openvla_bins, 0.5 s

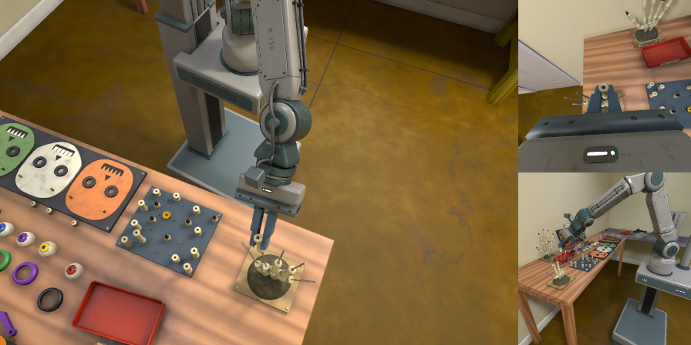R 1 124 656, -19 93 30, -92 -28 27, 10. Base. Camera 871, 3 -48 -88

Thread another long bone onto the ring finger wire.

135 163 185 128 128 128 0 128 128 128
